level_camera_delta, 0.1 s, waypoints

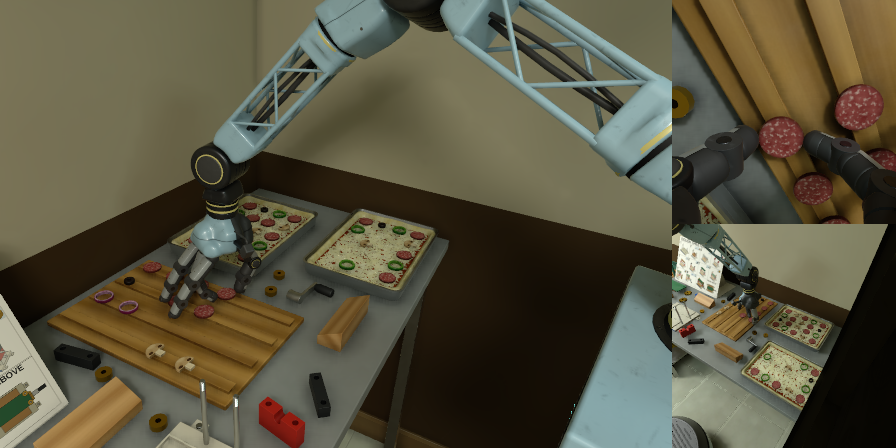R -185 600 831, -1 100 0, -80 -1 -60, 37, tips 0 -34 176, 30 115 164, 0 27 177, -30 112 167. Camera 1515, 4 46 89, 100 -8 0

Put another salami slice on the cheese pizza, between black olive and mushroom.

R500494500500500500496t500503499i500496503m500499500r500500500
